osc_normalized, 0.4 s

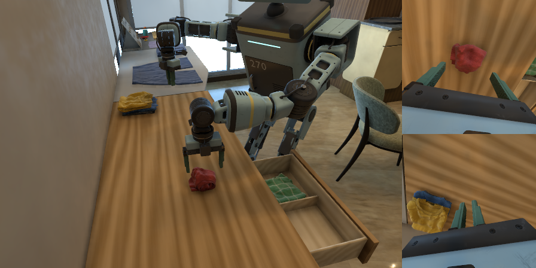R 427 -329 991, 0 0 -100, -8 100 0, 15. L 645 171 890, -1 1 -100, -86 51 1, 104. Base. Camera 1055 674 1445, -52 -65 -55, -77 64 -4

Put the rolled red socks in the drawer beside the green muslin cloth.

[0.000, 0.000, 0.000, 0.000, 0.000, 0.000, 0.73, 0.010, -0.020, -0.042, -0.012, -0.004, -0.001, -1.00, 0.000, 0.000, 0.000]
